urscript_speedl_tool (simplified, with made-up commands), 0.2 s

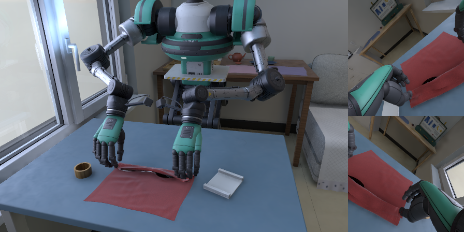R -190 432 683, 2 100 1, -30 2 -95, 20, tips 15 29 124, 21 64 125, 4 64 125, -13 64 122, -28 66 109. L 12 433 623, 1 100 1, 29 -1 96, 18, tips 15 -30 124, 21 -63 125, 4 -64 125, -13 -64 122, -28 -66 109. Base. Camera 478, -1 39 92, 100 3 0

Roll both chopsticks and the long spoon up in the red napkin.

right: speedl(in_tool([-0.002, 0.140, -0.024, 0.00, 0.00, 0.00]), a=5)
right: rq_move(191)
right: set_thumb([0.000, -0.007, 0.000])
right: set_index([-0.001, 0.014, 0.000])
right: set_middle([0.000, 0.005, 0.000])
right: set_ring([0.000, 0.011, 0.000])
right: set_little([0.000, 0.011, 0.000])
left: speedl(in_tool([-0.002, -0.138, -0.022, 0.00, 0.00, 0.00]), a=5)
left: rq_move(193)
left: set_thumb([0.001, 0.011, -0.001])
left: set_index([0.000, -0.012, -0.004])
left: set_middle([0.000, -0.015, 0.000])
left: set_ring([0.000, -0.011, 0.000])
left: set_little([0.000, -0.015, 0.000])
set_base([0.000, 0.000, 0.00])
